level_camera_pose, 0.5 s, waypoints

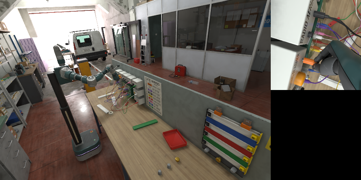R -288 609 1668, 13 60 79, 34 72 -61, 0, tips 12 45 124, 16 53 126, 7 44 71, -10 40 63, -21 39 57. Base. Camera 1763, -5 44 90, 99 11 0
R428652667513560579534572439000t500500500i500500500m500500500r500500500l500500500 B500500500

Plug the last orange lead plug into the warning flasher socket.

R430652669514560579534572439000t505519493i504479491m500500495r500500495l500501496
